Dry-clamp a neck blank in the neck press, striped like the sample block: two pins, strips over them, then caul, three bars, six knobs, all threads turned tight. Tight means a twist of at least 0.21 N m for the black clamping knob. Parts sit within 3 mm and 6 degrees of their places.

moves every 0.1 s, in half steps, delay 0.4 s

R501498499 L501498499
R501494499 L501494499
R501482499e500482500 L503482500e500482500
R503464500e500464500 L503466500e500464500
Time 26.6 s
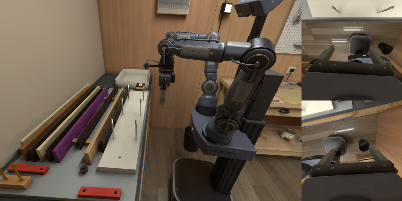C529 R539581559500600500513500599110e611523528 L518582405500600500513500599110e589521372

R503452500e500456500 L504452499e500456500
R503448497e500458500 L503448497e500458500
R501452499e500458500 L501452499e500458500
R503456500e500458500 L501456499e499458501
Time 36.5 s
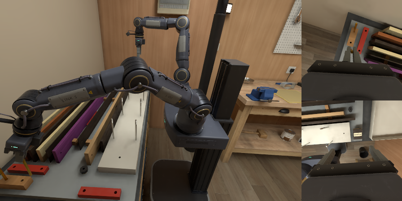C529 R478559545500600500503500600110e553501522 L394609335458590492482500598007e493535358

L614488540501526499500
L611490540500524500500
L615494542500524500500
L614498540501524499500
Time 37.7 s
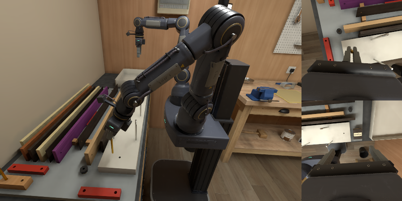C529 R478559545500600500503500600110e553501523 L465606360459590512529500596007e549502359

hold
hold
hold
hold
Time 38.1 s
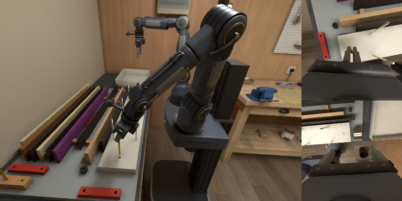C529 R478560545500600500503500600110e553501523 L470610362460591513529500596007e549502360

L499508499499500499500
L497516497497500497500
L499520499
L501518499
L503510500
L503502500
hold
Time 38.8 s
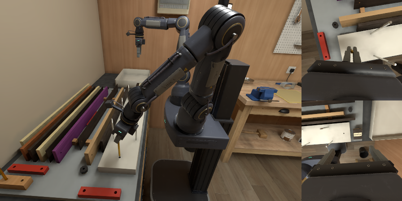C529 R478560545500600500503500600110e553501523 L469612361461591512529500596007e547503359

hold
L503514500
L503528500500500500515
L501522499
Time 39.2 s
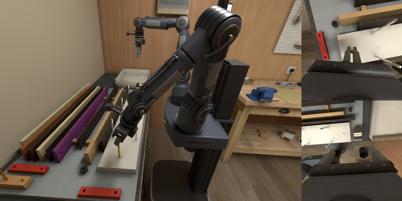C529 R478560545500600500503500600110e553501523 L469615361461591512529500596007e545503358

hold
hold
hold
L501500501
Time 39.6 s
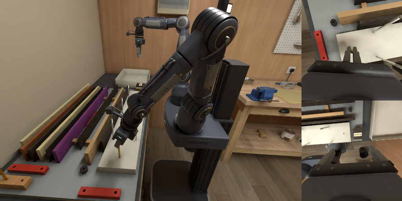C529 R478560545500600500503500600110e553501523 L469619361461591512529500596012e542505356

hold
hold
hold
hold
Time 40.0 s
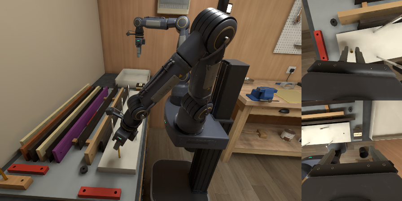C529 R478560545500600500503500600110e553501522 L469619361461591512529501596022e542505356

hold
hold
L503494500
L503472500
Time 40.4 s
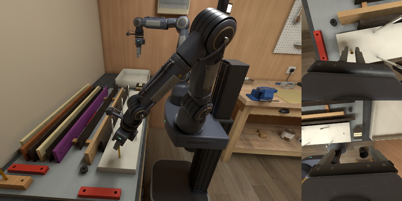C529 R478560545500600500503500600110e553501523 L469619361461591512529500596022e542505356

L496446499500500500506
L468430492499494501500
L435428485497484503500
L408440480494474503500
L397456477493468504500
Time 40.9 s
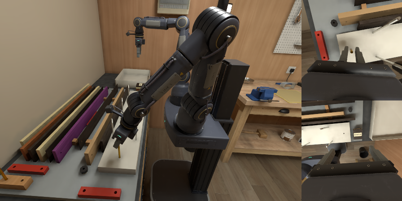C529 R478560545500600500503500600110e553501522 L469613361461591511529500596022e546503358

L389466474491464508500
L386472471491460511500
L389478471493458515500
L386480471493456518500
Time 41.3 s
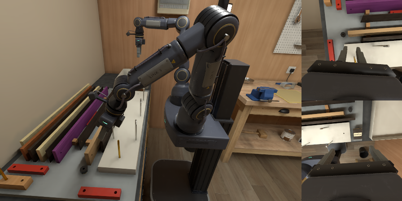C529 R478560545500600500503500600110e553501523 L454601358459591503516504599028e544503359

L389486471491456520500
L387492470493456521500
L389498468495460524500e409546541
L389504465494462525500e407558539
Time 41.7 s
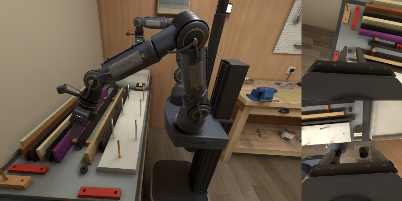C529 R478560545500600500503500600110e553501522 L428596352453587484485509598028e527507361

L392512466494466525500
L395520466495470524500
L400536463497474523500
L407550462497480520500
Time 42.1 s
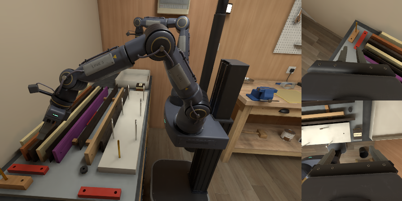C529 R478560545500600500503500600110e553501522 L403595345448578465453509588028e507514370

L433554468497490511500
L462550475
L486530486500500503500
hold
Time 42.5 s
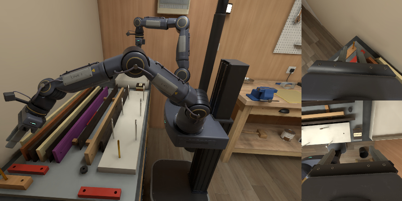C529 R478560546500600500503500600110e553501522 L377602337445567450433501574028e483539378

hold
hold
hold
hold
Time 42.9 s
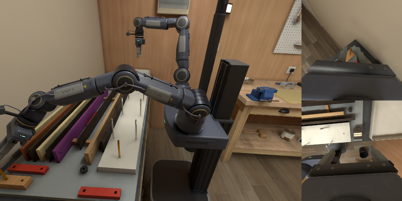C529 R478560545500600500503500600110e553501522 L371609334445566449432500573028e479548377

hold
L500512494
L495526489
L489542486
L486546486
L489542486
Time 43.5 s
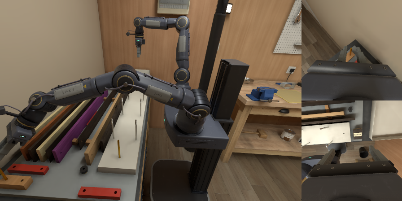C529 R478560545500600500503500600110e553501522 L371609334444565449432500574028e479548377

L493530490
L497516494
hold
hold
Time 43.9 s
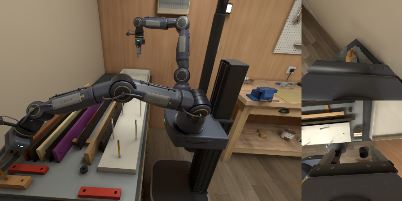C529 R478560545500600500503500600110e553501522 L368619331445566449432500573028e475560375

L503498500500500500472
hold
hold
hold
hold
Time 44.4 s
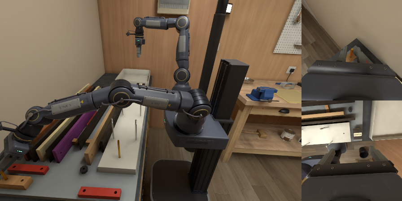C529 R478560545500600500503500600110e553501522 L367622330445565449432500574028e475563375

hold
hold
hold
L503470500
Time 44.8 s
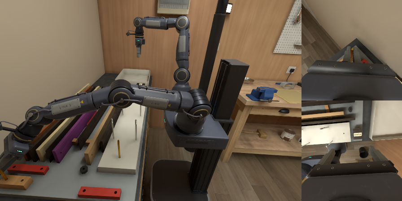C529 R478560545500600500503500600110e553501522 L367622330445566449432500574007e475563375

L503438500
L503406500
L504392501
L507386507
L512382516500502497500
L525398540499508490500
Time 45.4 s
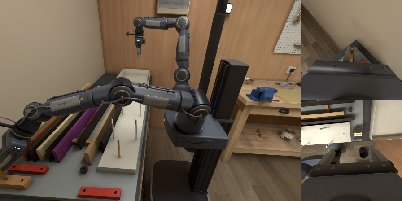C529 R478560545500600500503500600110e553501522 L367615330445566449432500574007e475559375

L537412564496514482500
L548430581496520473500
L554446590496524467500
L556460596495530466500
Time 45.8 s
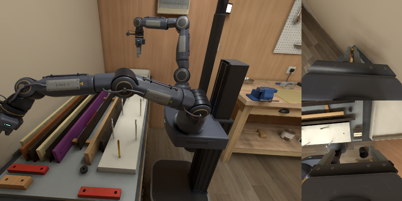C529 R478560545500600500503500600110e553501522 L368591332445566449433501574007e478550375

L558468600496534465500
L560476603498536463500
L560482603499538462500
L562484604499542462500
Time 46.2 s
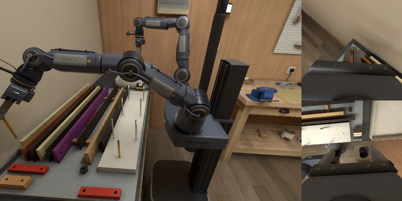C529 R478560545500600500503500600110e553501522 L378575349451574455446515583007e485535380

L563488609502546462500
L563492609503548463500
L563494609506550463500
L565498610509554463500
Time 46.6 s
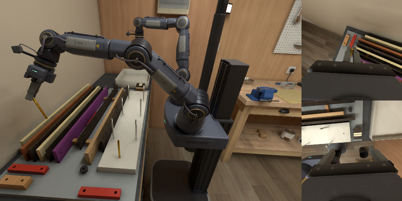C529 R478560546500600500503500600110e553501522 L390569371461585465476528593007e491526386

L563500606509554466500e494508517
L565502610512556469500
L563504609516558471500
L563506609519558473500
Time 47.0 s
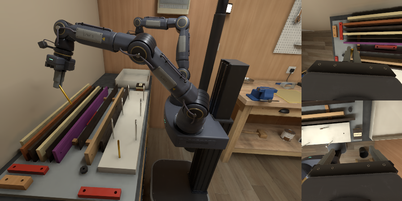C529 R478560546500600500503500600110e553501522 L405567397477595480523525594007e494523391

L562506607520558475500
L563508609524558476500
L562508607526558481500
L562510604529556484500
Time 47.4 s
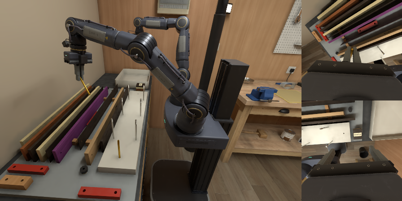C529 R478560546500600500503500600110e553502522 L418567421494600496565507576007e493523395

L563512606530556485500
L562514604533554488500
L560514603534550489500
L562518604536550491500
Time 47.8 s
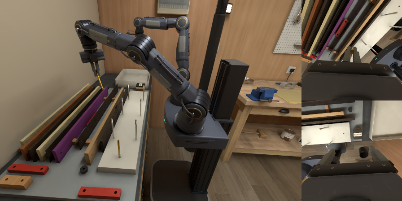C529 R478560546500600500503500600110e553502522 L430569442510599510588486545007e492525399

L560518603537548495500
L559520601537544498500
L560524603538540499500
L559530601538538499500
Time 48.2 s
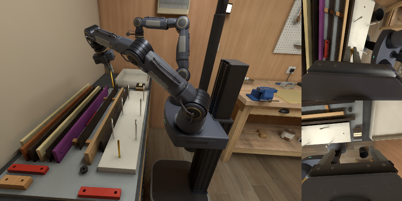C529 R478560546500600500503500600110e553502522 L444572466527593525596472500007e489529404

L558532600537536501500
L558536597535532502500
L556542596535528502500
L549550589530522502500
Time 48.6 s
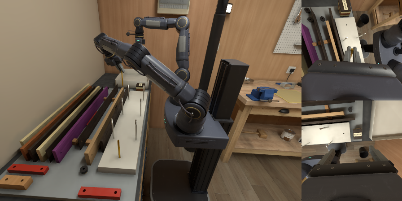C529 R478560546500600500503500600110e553502522 L458578492542582539587476456007e486537412

L548560584527518502500
L543572576518512502500
L536580563
L525578540504500501500
